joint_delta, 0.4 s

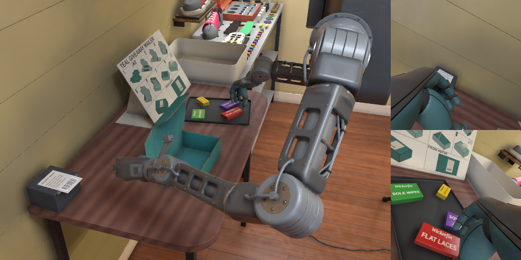R joints -27 14 7 118 -11 -64 50, 374 -396 903, 4 1 -100, 73 -69 2, 55, tips 15 12 125, 21 82 125, 4 82 126, -13 82 121. L joints 7 55 -37 103 7 -12 115, 552 223 1013, 36 -79 -50, -91 -42 0, 31, tips 15 -24 124, 21 -70 125, 4 -70 125, -12 -70 122. Torso joints 612. Base. Camera 71 1099 1741, 26 -80 -54, -95 -30 -2

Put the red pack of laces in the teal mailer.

R519517491477522506477499t500500500i500500500m500499500r500499500 L500499501499499501500500t500500501i500500500m500500500r500501500 B500500500
